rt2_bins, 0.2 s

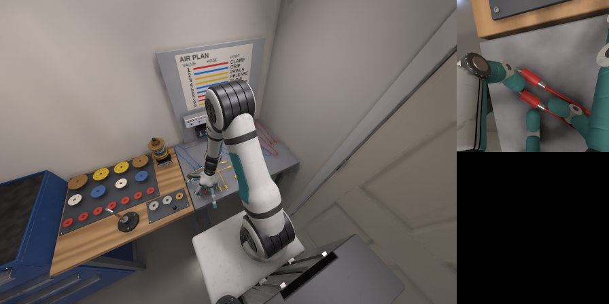R 412 102 11, -16 37 -92, 37 -84 -40, 38, tips 0 -27 133, 112 -36 130, 15 22 132, -15 22 132, -111 -36 131. Base. Camera 11 152 820, 57 -29 -77, -45 -89 0

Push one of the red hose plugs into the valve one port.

0 126 127 127 127 128 155 195 128 128 128 128 128 128 128 128 128 128 128 128 128 128 128 128 128 128
